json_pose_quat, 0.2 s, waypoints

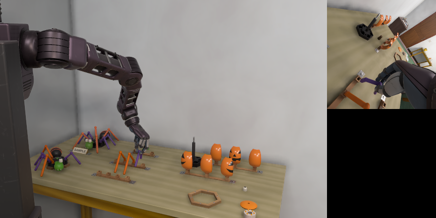R 439 -389 94, -11 20 -97, -43 -89 -13, 6, tips 12 30 105, 20 48 106, 6 48 105, -8 34 49, -18 34 45. Base. Camera -887 -440 611, 97 -4 -24, -4 -100 0
{"arm": {"position": [0.439, -0.389, 0.094], "rotation": [0.084, -0.970, 0.213, 0.076], "gripper": 0.006, "thumb": [0.012, 0.030, 0.105], "index": [0.020, 0.048, 0.106], "middle": [0.006, 0.048, 0.105], "ring": [-0.008, 0.034, 0.049], "little": [-0.018, 0.034, 0.045]}, "base": [0.000, 0.000, 0.000]}

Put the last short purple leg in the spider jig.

{"arm": {"position": [0.441, -0.387, 0.099], "rotation": [0.081, -0.974, 0.197, 0.079], "gripper": 0.000, "thumb": [0.014, 0.039, 0.102], "index": [0.019, 0.043, 0.104], "middle": [0.005, 0.044, 0.103], "ring": [-0.008, 0.035, 0.049]}}
